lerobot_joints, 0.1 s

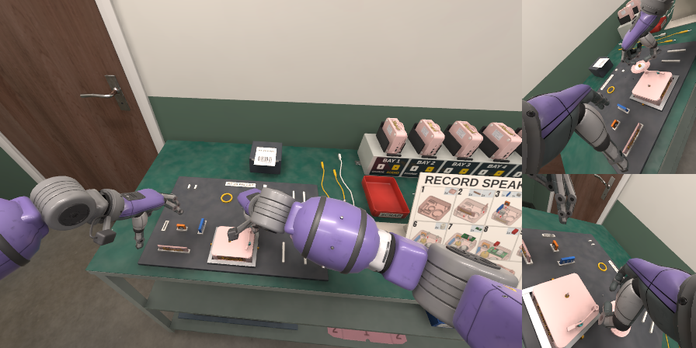R joints 56 18 -75 96 16 -65 50, 453 66 94, 8 0 -100, 89 46 7, 13, tips 18 27 106, 18 66 107, 6 43 74, -10 40 66. L joints 16 69 -25 116 58 -46 7, 391 282 135, 0 0 -100, -88 48 0, 96, tips 15 12 123, 23 -106 124, 6 -106 125, -10 -40 66. Torso joints 526. Base. Head 5 45. Camera 101 6 625, 71 6 -70, 8 -100 0
{"right_j1.pos": 55.8, "right_j2.pos": 17.9, "right_j3.pos": -75.0, "right_j4.pos": 95.6, "right_j5.pos": 16.4, "right_j6.pos": -65.0, "right_j7.pos": 49.6, "right_grip.pos": 13, "right_thumb_x.pos": 17.6, "right_thumb_y.pos": 27.5, "right_thumb_z.pos": 106.0, "right_index_x.pos": 17.8, "right_index_y.pos": 66.5, "right_index_z.pos": 107.3, "right_middle_x.pos": 6.3, "right_middle_y.pos": 43.5, "right_middle_z.pos": 73.8, "right_ring_x.pos": -10.4, "right_ring_y.pos": 40.0, "right_ring_z.pos": 65.6, "left_j1.pos": 15.9, "left_j2.pos": 69.1, "left_j3.pos": -25.2, "left_j4.pos": 116.0, "left_j5.pos": 58.2, "left_j6.pos": -45.8, "left_j7.pos": 6.8, "left_grip.pos": 100, "left_thumb_x.pos": 15.1, "left_thumb_y.pos": 12.3, "left_thumb_z.pos": 123.0, "left_index_x.pos": 23.3, "left_index_y.pos": -105.6, "left_index_z.pos": 124.3, "left_middle_x.pos": 6.2, "left_middle_y.pos": -106.2, "left_middle_z.pos": 125.3, "left_ring_x.pos": -9.8, "left_ring_y.pos": -40.3, "left_ring_z.pos": 66.4, "t1.pos": 525.9, "forward.pos": 0.0, "left.pos": 0.0, "turn_left.pos": 0.0, "pan.pos": 4.6, "tilt.pos": 44.8}

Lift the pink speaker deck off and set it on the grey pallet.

{"right_j1.pos": 50.5, "right_j2.pos": 10.1, "right_j3.pos": -73.7, "right_j4.pos": 96.3, "right_j5.pos": 3.8, "right_j6.pos": -80.0, "right_j7.pos": 64.5, "right_grip.pos": 13, "right_thumb_x.pos": 17.6, "right_thumb_y.pos": 27.4, "right_thumb_z.pos": 106.0, "right_index_x.pos": 18.0, "right_index_y.pos": 66.8, "right_index_z.pos": 107.8, "right_middle_x.pos": 6.3, "right_middle_y.pos": 43.5, "right_middle_z.pos": 73.9, "right_ring_x.pos": -10.4, "right_ring_y.pos": 40.2, "right_ring_z.pos": 65.2, "left_j1.pos": 15.9, "left_j2.pos": 69.1, "left_j3.pos": -25.2, "left_j4.pos": 116.0, "left_j5.pos": 58.2, "left_j6.pos": -45.8, "left_j7.pos": 6.8, "left_grip.pos": 100, "left_thumb_x.pos": 15.0, "left_thumb_y.pos": 12.0, "left_thumb_z.pos": 123.1, "left_index_x.pos": 23.1, "left_index_y.pos": -105.7, "left_index_z.pos": 124.2, "left_middle_x.pos": 6.2, "left_middle_y.pos": -106.2, "left_middle_z.pos": 125.3, "left_ring_x.pos": -9.8, "left_ring_y.pos": -40.3, "left_ring_z.pos": 66.3, "t1.pos": 525.9, "forward.pos": 0.0, "left.pos": -0.1, "turn_left.pos": 0.0, "pan.pos": 4.6, "tilt.pos": 44.8}
